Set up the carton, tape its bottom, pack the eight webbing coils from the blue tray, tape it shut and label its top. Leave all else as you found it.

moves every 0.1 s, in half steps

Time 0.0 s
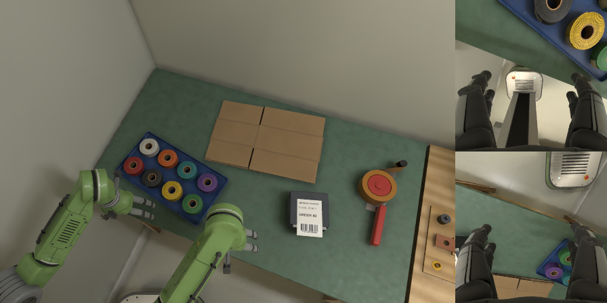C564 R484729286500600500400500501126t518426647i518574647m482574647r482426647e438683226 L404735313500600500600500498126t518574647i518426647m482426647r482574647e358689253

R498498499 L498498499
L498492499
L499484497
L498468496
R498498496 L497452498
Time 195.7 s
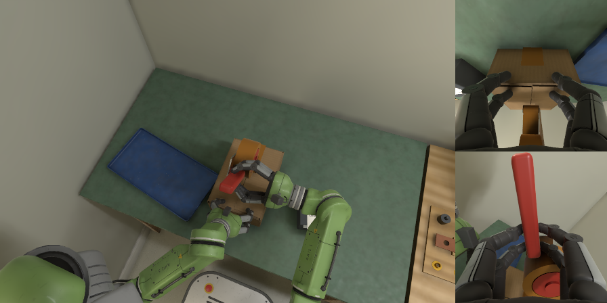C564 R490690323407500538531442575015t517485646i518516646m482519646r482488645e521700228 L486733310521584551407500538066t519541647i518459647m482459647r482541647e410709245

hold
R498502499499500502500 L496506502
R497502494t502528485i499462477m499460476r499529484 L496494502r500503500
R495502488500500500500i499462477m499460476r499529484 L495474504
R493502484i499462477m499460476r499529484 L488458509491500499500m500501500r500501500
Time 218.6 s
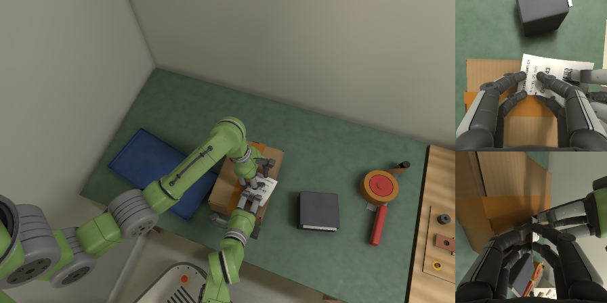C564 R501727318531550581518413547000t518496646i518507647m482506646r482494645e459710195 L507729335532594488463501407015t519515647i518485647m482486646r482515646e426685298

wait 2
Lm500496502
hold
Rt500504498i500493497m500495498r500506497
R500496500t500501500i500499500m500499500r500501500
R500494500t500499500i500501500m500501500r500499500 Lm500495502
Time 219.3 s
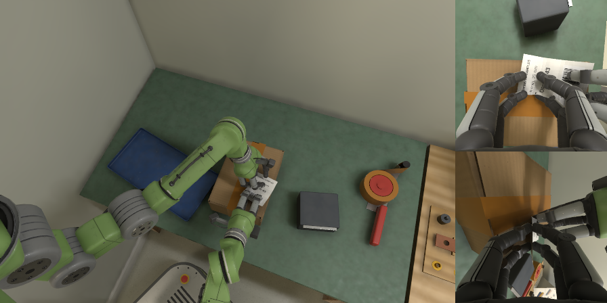C564 R501726318531550581518413547000t518495647i518508647m482507646r482494645e459710195 L507729335532594488463501407015t519516647i518485647m482486646r482515646e426685298

R500494500t500498500i500502500m500502500r500498500
R498496499t500498500i500502500m500502500r500498500
Rt500497500i500503500m500503500r500497500 Lm500495503r500500501
Rt500489500i500508500m500508500r500490501 Lm500494503
Rt500486499i500508499m500509500r500486500
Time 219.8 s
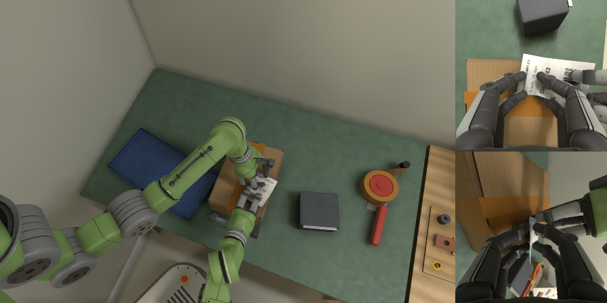C564 R501725318531550581518413547005t518490647i518512647m482510647r482490646e459710196 L507728335532594488463501407015t519516647i518485647m482486646r482515647e426685298

Rt500487499i500506500r500485501
Rt500491499r500488500
Rr500492500 Lm500493503
Rt500501500i500496499m500496499r500500499
Rt500508499i500491497m500491497r500508499
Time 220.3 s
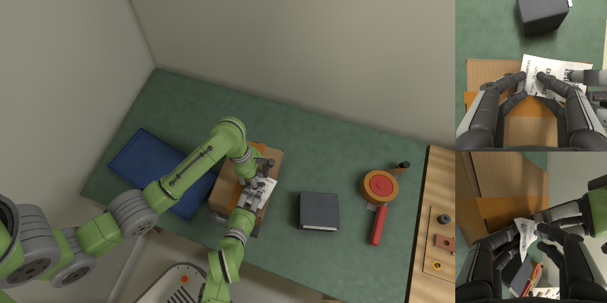C564 R501725318531550581518413546025t518476646i518517647m482517647r482478646e459710196 L507728335532594488463501407015t519516647i518485647m482486646r482515647e426685298

R499502497t500512497i500487495m500486495r500513497 Lm500492503r500501501
Ri500489496r500512497
Rt500506499
Rt500501501i500499501m500499501r500502500
Rt500499502i500502502m500502502r500498502 Lm500491503
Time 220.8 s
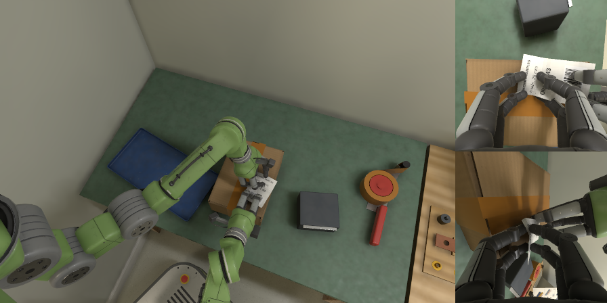C564 R501725318531550581518413547001t518488644i518505643m482505642r482490644e459710196 L507728335532594488463501407015t519516647i518485647m482486646r482515647e426685298

Rt500498501i500504502m500503502r500497502
Rt500499501i500503502m500503502
Lm500491503
Rt500499501i500502502m500502502r500498501
hold
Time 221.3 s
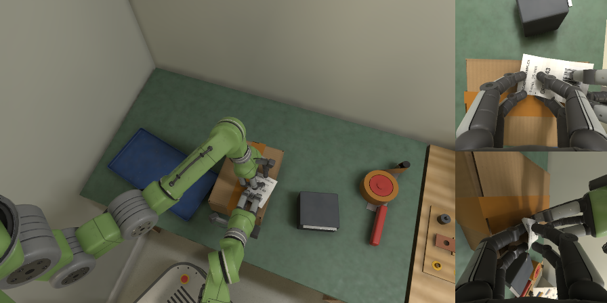C564 R501725318531550581518413547007t518486646i518509646m482508645r482487646e459710196 L507728335532594488463501407015t519516647i518485647m482486646r482515647e426685298

hold
Rt500501500
Lm500490503
hold
Lr500502501
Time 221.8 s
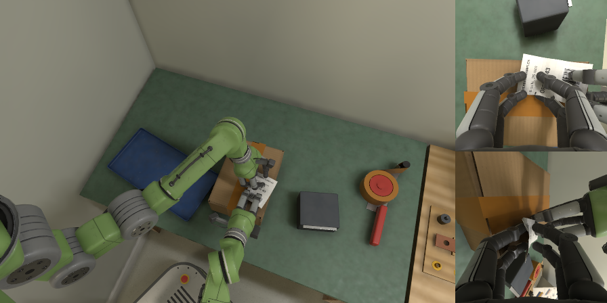C564 R501725318531550581518413547008t518486647i518510646m482509646r482486646e459710196 L507728335532594488463501407015t519516647i518485647m482485646r482514647e426685298

R498500496
R495500493t500499500
R493500484t500498500i500502500m500502500r500499500
R491500476t500497500i500503500m500503500r500498500
R488500468t500496500i500504500m500504500r500498499 Lm500492503r500502501
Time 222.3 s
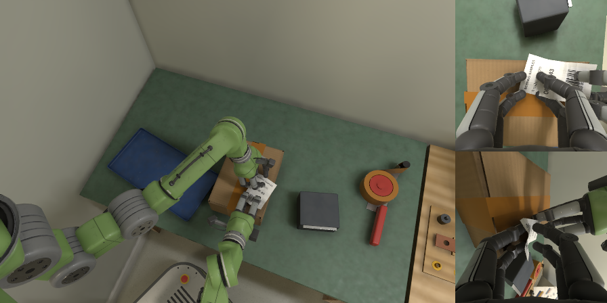C564 R500725316531550581518413546009t518485647i518510646m482510646r482484647e458710193 L507728335532594488463500407015t519516647i518485647m482484647r482516647e426685298

R485496462t501493500i500507500m500507500r500496499
R483488453t501492500i500508500m500509500r500496498 Lr500496500
R484478456t501497500i500507500r500497500 Lm500495502r500495499
R487478467r500499500 Lm500496502r500495499
R490480481t500502500 Lm500498502r500495499
